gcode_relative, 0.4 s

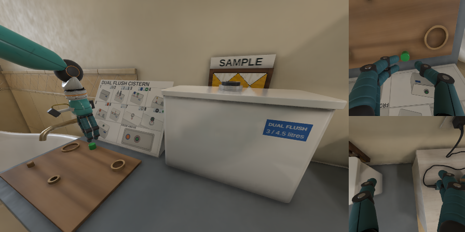R 515 -314 1110, 58 -8 -81, -5 -100 7, 126, tips 0 -75 145, 12 74 147, -12 74 146. L 438 502 847, 2 -1 -100, 21 98 0, 32, tips 0 25 146, 12 -24 147, -12 -24 147. Base. Head 23 20. Camera 194 36 1076, 87 37 -34, 39 -92 0

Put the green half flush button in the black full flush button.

T2 G91 G1 X-4.4 Y-1.6 Z-21.7 A0.3 B0.7 C0.0 S29.8
T2 M100 (index) 0.0 1.0 0.3
T2 M100 (middle) 0.0 2.0 -0.2
